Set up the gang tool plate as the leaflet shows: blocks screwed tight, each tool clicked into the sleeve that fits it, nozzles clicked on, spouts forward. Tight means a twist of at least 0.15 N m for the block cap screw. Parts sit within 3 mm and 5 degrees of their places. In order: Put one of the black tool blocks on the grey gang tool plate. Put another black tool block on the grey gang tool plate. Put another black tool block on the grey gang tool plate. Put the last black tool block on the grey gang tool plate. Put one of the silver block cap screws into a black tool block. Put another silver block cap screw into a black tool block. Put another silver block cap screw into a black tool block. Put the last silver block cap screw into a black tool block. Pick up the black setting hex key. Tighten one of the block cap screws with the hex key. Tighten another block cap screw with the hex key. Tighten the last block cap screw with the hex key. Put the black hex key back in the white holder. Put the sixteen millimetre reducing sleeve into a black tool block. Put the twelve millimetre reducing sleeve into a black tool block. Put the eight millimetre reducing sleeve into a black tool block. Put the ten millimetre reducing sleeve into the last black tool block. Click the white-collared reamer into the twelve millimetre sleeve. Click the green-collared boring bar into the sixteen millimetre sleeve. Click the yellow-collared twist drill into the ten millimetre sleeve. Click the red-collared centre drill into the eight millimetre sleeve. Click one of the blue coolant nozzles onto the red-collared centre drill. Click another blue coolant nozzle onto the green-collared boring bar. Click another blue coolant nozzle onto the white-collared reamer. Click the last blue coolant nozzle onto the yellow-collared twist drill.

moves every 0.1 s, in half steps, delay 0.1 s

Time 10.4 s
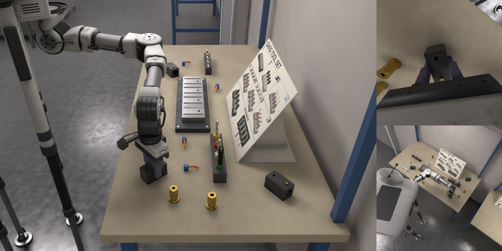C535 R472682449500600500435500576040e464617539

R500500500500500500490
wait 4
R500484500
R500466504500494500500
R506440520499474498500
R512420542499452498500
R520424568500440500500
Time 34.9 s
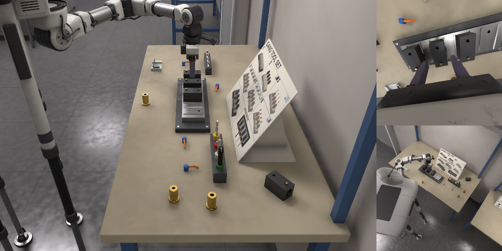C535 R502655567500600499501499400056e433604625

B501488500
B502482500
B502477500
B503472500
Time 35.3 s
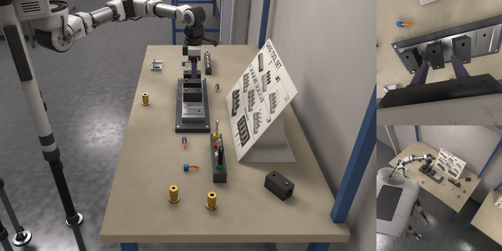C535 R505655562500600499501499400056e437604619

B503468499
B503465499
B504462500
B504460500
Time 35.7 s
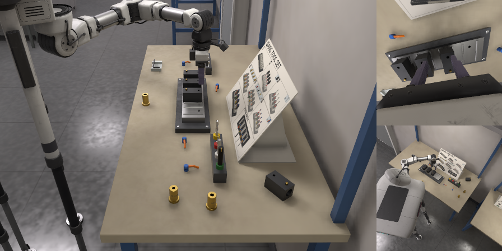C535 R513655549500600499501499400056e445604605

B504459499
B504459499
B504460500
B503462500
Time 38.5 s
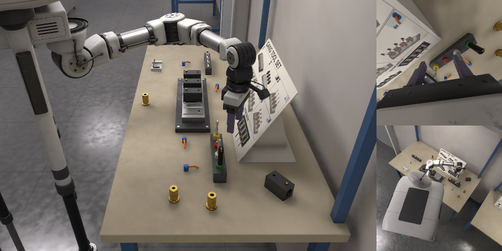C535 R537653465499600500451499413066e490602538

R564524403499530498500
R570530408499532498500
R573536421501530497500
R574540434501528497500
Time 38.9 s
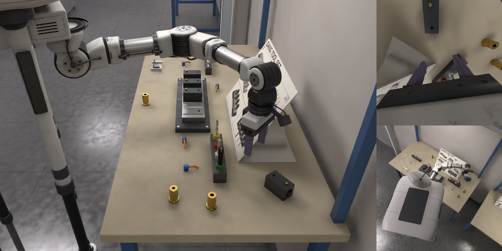C535 R551659444499600500432499427066e497605512

R566540455499524498500
R555536475499520498500
R540526489501512497500
R527518497501508497500
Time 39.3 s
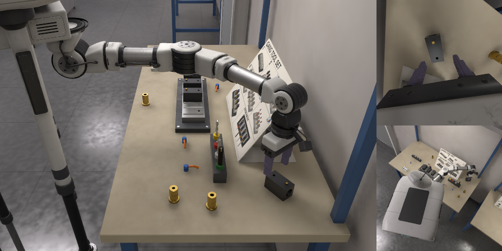C535 R564667435499600500420500439066e497609494

hold
R504504502500500500500
hold
hold
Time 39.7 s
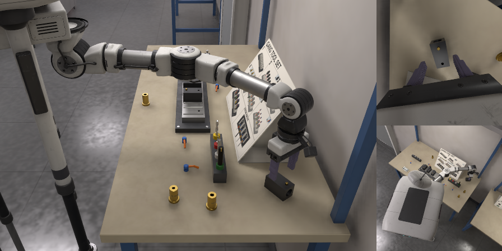C535 R566669435500600500419500441066e496610492

R501500502
hold
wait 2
R498514497
R497530492
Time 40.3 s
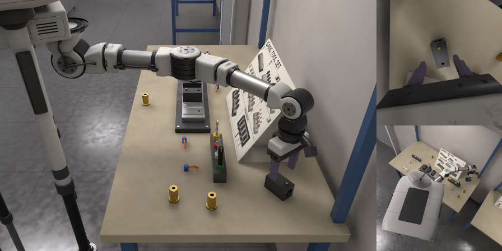C535 R566669435500600500419500441066e496610492

R498546494
R499552498
R499544498
R499528498
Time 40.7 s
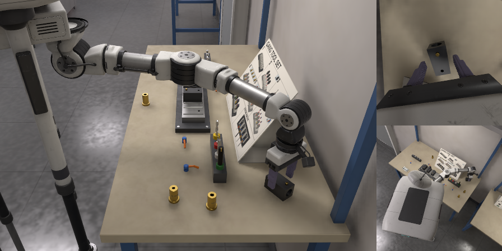C535 R566679434500600500419500441066e496615491

R500512500
hold
R500500500
R500500500500500500460
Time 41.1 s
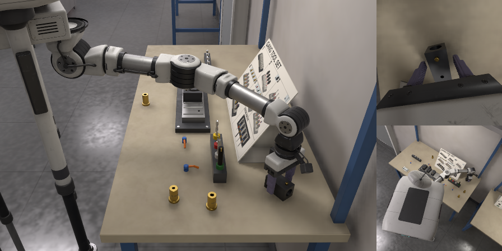C535 R566681434500600500419500441066e496616491

R500500500500500500460
R500500500500500500460
hold
R500500500500500500460
R500500500500500500460
R500500500500500500490
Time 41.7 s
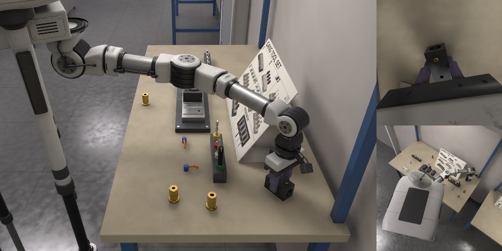C535 R566681434500600500419500441040e496616491

R500500500500500500490
R500500500500500500490
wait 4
R500486500
R499466503
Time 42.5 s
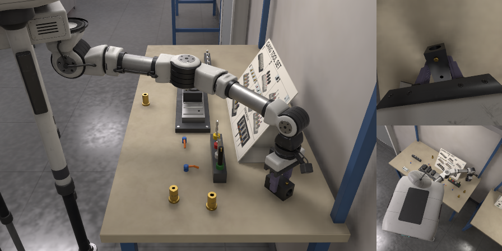C535 R565681434500600500419500441040e496616491

R495432510
R485402521
R471396540
R459406559
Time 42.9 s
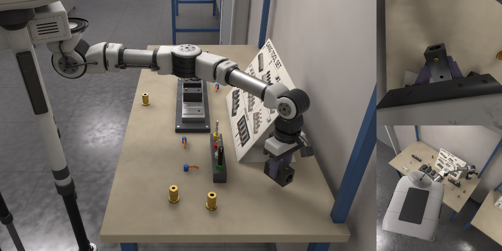C535 R562664439500600500419500441040e497607501

R450422574500506500500
R444434583500514500500
R440450585500534500500
R442458584501554502500e468490603
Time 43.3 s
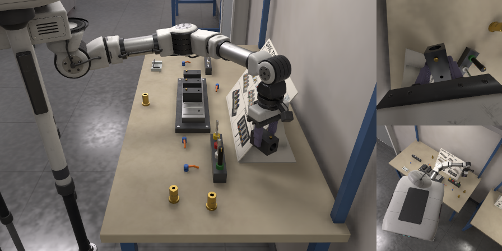C535 R551651456501600500412501452040e494600526

R442466584501564502500
R440472585499566503500
R439478586499566503500
R440482588501566502500
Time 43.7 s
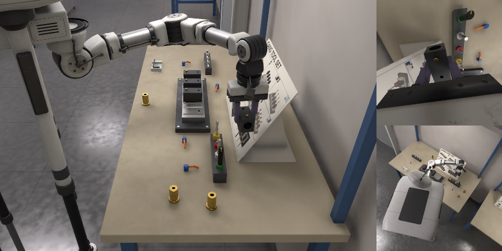C535 R538646475500600500400500499040e485600547

R440488588500566500500
R439492586500566500500
R439496586501566502500e432498576
R439502586501566502500e422488575
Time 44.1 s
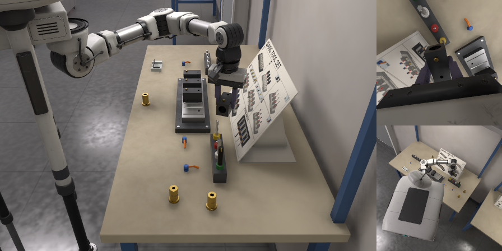C535 R525645494501600500412501547040e472600566

R442508587501566502500e421498569
R440512585501564502500
R442520584501564502500
R444530580500564500500
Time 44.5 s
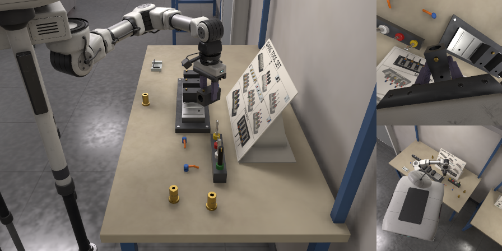C535 R513650513500600500445500583040e454603580

R449540573498562501500
R456546561501558502500
R470548543501548502500
R483544525500538500500
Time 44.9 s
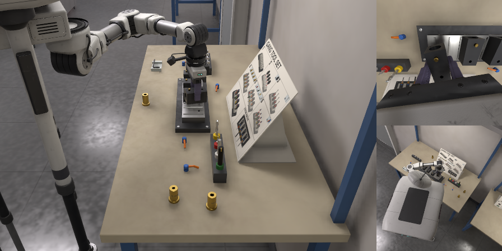C535 R504660527500600500485500599040e438611588

R491532513500526500500
R496518505500516500500
R500504500500508500500
R499496498
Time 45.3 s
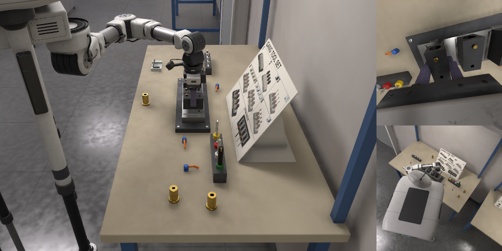C535 R503666528500600500499500600040e436614589

hold
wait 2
R498498494
R496502490501500497500
R497506492
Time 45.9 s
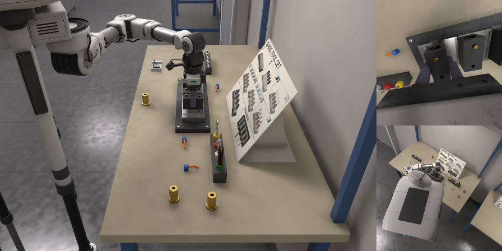C535 R502667527500600500499500600040e436615589

R499506498
R499504498
R500504500
R500504500
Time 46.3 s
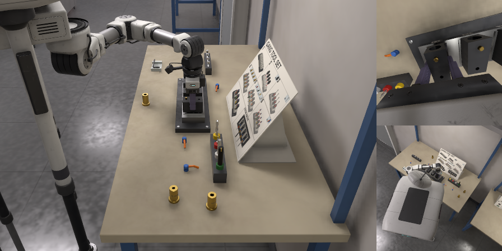C535 R502669527501600500499500600040e436616589

R498502501
hold
hold
R500496500
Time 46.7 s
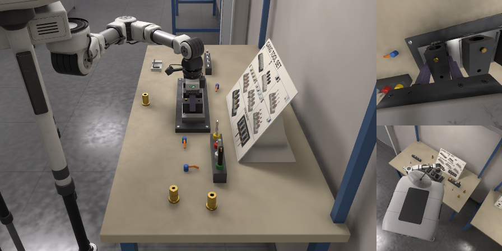C535 R502670527501600500499500600040e436616589

hold
R500502500500500500516
hold
hold
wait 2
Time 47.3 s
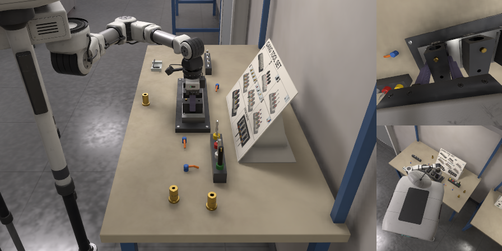C535 R502671527501600499499501600054e436617589

hold
hold
hold
R500486500
R500470500
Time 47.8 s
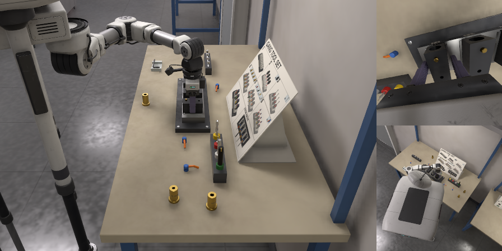C535 R502669527501600500499500600056e436616589

R500448500e504480500
R500432500
R501434502
R501444502
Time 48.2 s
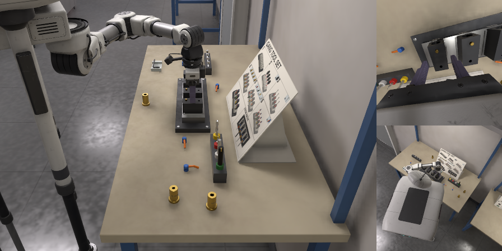C535 R502656527501600500499500600056e437610589

R500460500
R500474500e499468498
hold
R500496500
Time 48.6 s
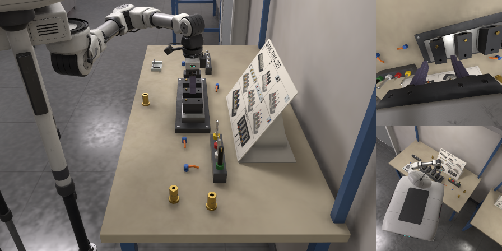C535 R502650527501600500499500600056e437604588

hold
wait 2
B500503500
B500507500
B500513500
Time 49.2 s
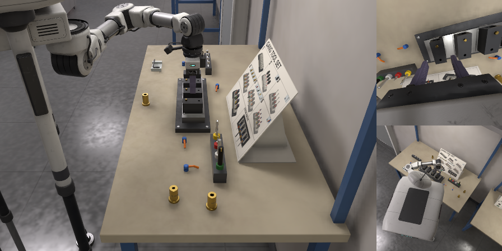C535 R502650527501600500499500600056e436604590

B501518501
B501522501
B501526500
B500530500
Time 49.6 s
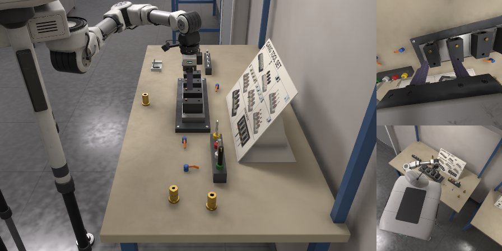C535 R499650536501600500499500600056e432604598

B500533501
B501536501
B501539500
B501541500
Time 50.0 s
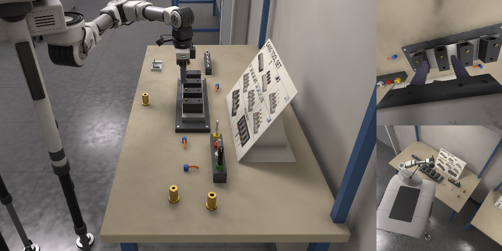C535 R492650549501600500499500600056e425604613

B501542501
B501542501
B501542501
B501541501
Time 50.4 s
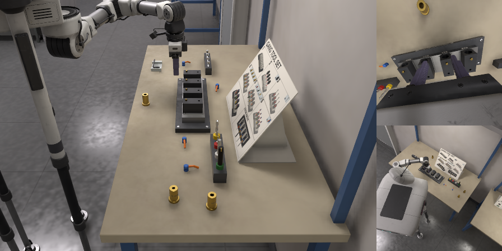C535 R484650567501600500498500600056e418604630

B501540501
B501539501
B501537500
B501533500
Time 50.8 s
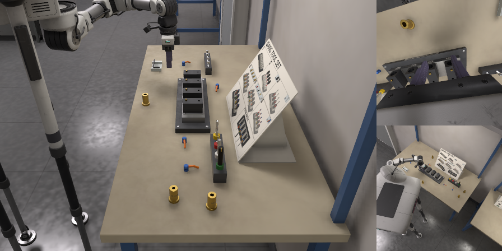C535 R477650583501600500498500600056e410604646

B501529501
B501526501
B501522500
B500517500
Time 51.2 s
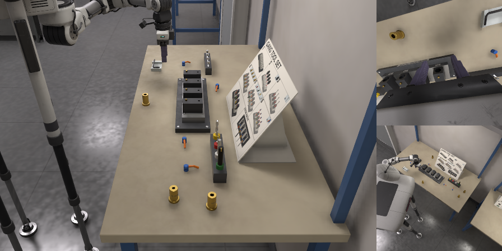C535 R472650595501600499498501600056e405604657

B500512500
B500507500
hold
hold
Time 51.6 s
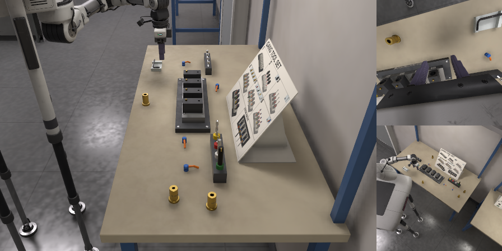C535 R470650599501600499498501600056e404604660

hold
hold
hold
R510500512500494500474
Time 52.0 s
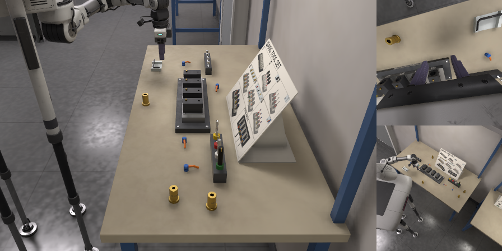C535 R470650599501600500498500600056e404604660

R522500527500488500500
R538500549500478500500
R555500572500470500500
R566502586500464500500
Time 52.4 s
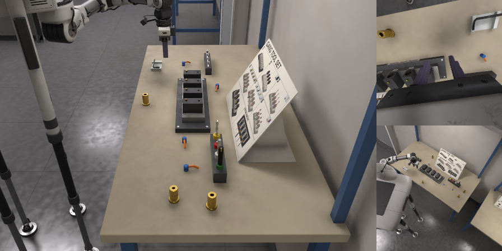C535 R476650607501600499486501599032e404604660

R570504591500462500500
R571506593500460500500
R571508593500460500500
R573510593502460499500
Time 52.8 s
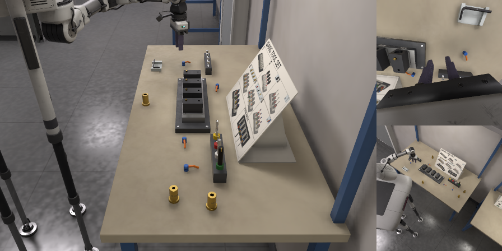C535 R492651627500600499458501591030e409604658

R573512593502460499500
R572518591502460499500
R572522591502460499500
R567528587502462499500
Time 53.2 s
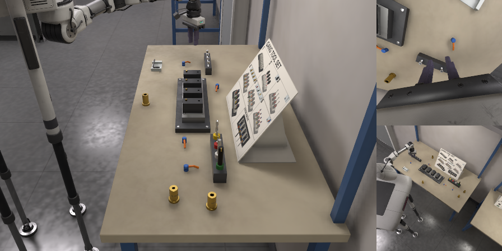C535 R508654647500600499433500574030e420604652

R561536577502464499500
R548540560502470499500
R534542542502476499500
R519534523502484499500
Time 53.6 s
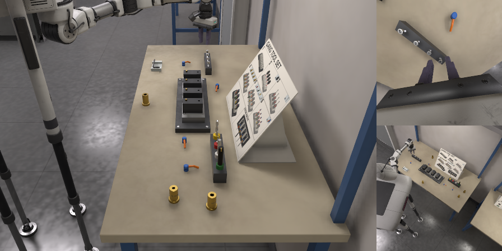C535 R519662662500600499416500555030e432608644

R511526510502490499500
R504514502
hold
R500500500
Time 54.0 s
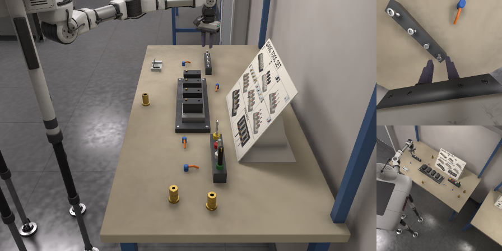C535 R521666664500600500413500549030e433610643

hold
hold
hold
R503512501
R504524502
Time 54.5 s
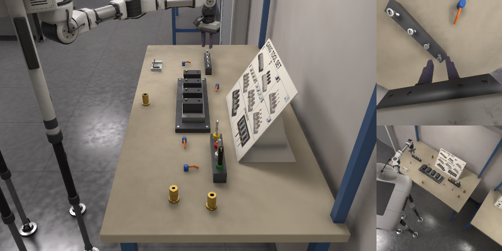C535 R521667664500600500413500549030e434610643

R503526501502500499500
R503520501
R500510500
hold
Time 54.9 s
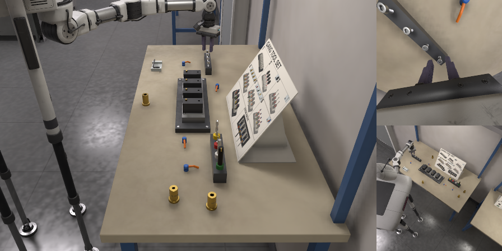C535 R522672664501600501413500549030e434612643

hold
R500500500500500500470
hold
hold
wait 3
